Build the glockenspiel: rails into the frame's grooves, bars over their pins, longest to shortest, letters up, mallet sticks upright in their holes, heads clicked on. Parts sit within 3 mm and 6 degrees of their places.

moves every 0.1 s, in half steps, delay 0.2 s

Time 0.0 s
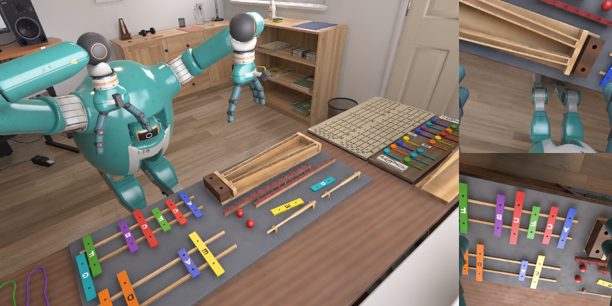C534 R420591411500600499566500575126t500425646i512574647m488574647e361548368 L507593446500600500435500424126t500575645i512426647m488426647e514547519

hold
B501502499
B504508497
B508515493
B512522490
B516528488
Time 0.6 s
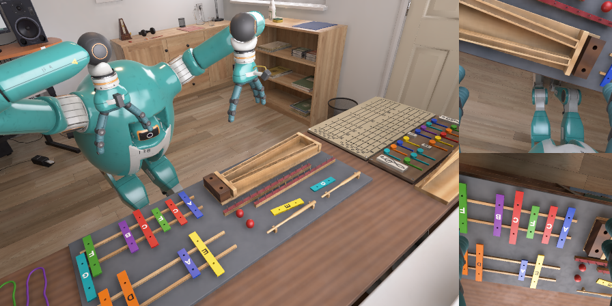C534 R421591411501600500566500575126t500425646i512574647m488574647e362548368 L507592446500600500434500424126t500575645i512426647m488426647e515547519

B518531486
B518532486
B517531486
B515529487
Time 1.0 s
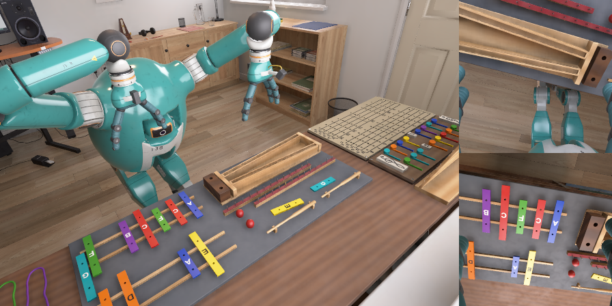C534 R432591415500600499569500572126t500425646i512574647m488574647e369548374 L520593446500600500431500427126t500575645i512426647m488426647e528547518

B513524489
B510517492
B506510496
hold
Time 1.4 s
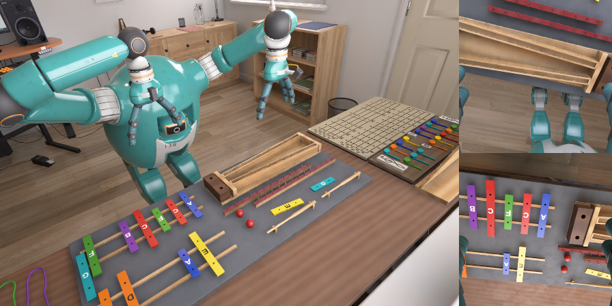C534 R441591418500600499572500570126t500425646i512574647m488574647e378548379 L529593446500600500429500430126t500575645i512426647m488426647e542547518

hold
B500501499
B501503498
B502504498
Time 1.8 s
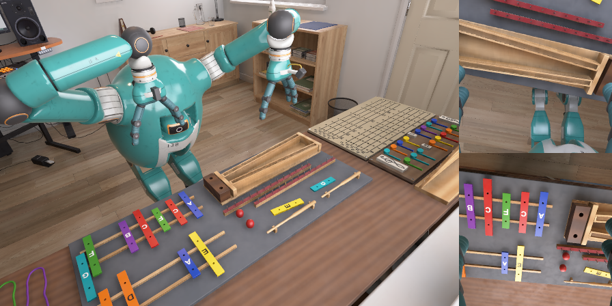C534 R443591418500600499572500569126t500425646i512574647m488574647e380548380 L532593446500600500429500430126t500575645i512426647m488426647e545547518

B502504498
B503505498
B503506498
B504507497
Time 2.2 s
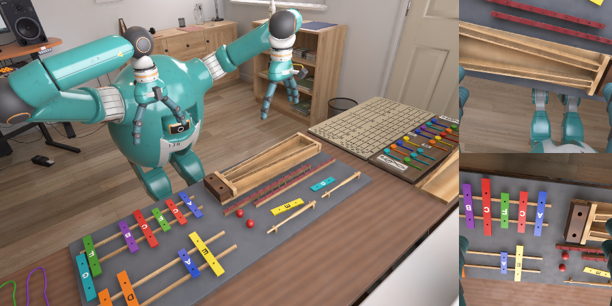C534 R444591419500600499573500569126t500425646i512574647m488574647e381548381 L533593445500600500428500430126t500575645i512426647m488426647e547547518

B504507497
B504508497
B504508496
B505509496
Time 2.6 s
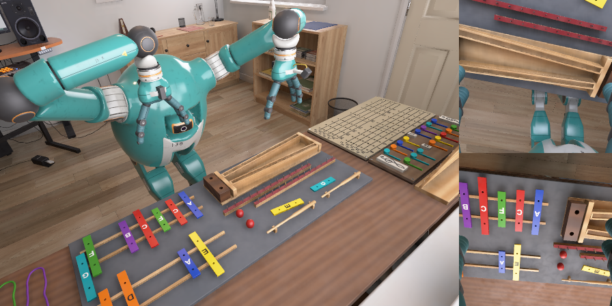C534 R446591419500600499573500568126t500425646i512574647m488574647e383548382 L536593445500600500428500431126t500575645i512426647m488426647e550547517

B505509496
B505509496
B505509496
B505510496
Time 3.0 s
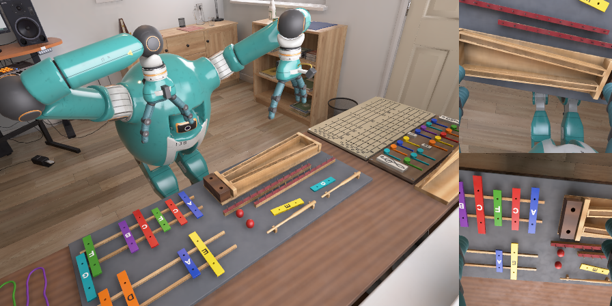C534 R449591420500600499574500567126t500425646i512574647m488574647e385548384 L539593445500600500427500432126t500575645i512426647m488426647e554547517

B505510496
B505509496
B505509496
B505509496
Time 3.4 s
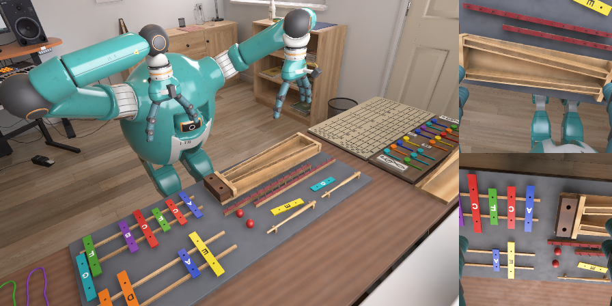C534 R453591421500600499575500566126t500425646i512574647m488574647e388548385 L543593445500600500426500433126t500575645i512426647m488426647e559547517

B505508496
B504508496
B504507496
B504507497
